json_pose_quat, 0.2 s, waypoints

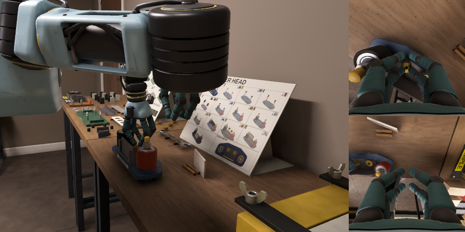R 364 -199 205, 0 0 -100, 5 -100 0, 6, tips 19 -11 131, 19 11 131, -19 11 131, -19 -11 131. L 360 41 71, 11 8 -99, 59 -81 0, 7, tips 19 12 131, 19 -11 131, -19 -11 131, -19 11 131. Base. Camera 62 -745 334, 46 86 -21, 88 -47 3
{"right": {"position": [0.364, -0.199, 0.205], "rotation": [0.002, -1.000, -0.024, -0.001], "gripper": 0.006, "thumb": [0.019, -0.011, 0.131], "index": [0.019, 0.011, 0.131], "middle": [-0.019, 0.011, 0.131], "ring": [-0.019, -0.011, 0.131]}, "left": {"position": [0.360, 0.041, 0.071], "rotation": [0.020, -0.949, -0.308, -0.065], "gripper": 0.007, "thumb": [0.019, 0.012, 0.131], "index": [0.019, -0.011, 0.131], "middle": [-0.019, -0.011, 0.131], "ring": [-0.019, 0.011, 0.131]}, "base": [0.000, 0.000, 0.000]}

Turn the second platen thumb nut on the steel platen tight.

{"right": {"position": [0.363, -0.199, 0.205], "gripper": 0.007, "thumb": [0.019, -0.012, 0.131], "index": [0.019, 0.012, 0.131], "middle": [-0.019, 0.012, 0.132]}, "left": {"position": [0.362, 0.036, 0.066], "rotation": [0.010, -0.986, -0.147, -0.080], "middle": [-0.019, -0.011, 0.132], "ring": [-0.019, 0.012, 0.132]}}
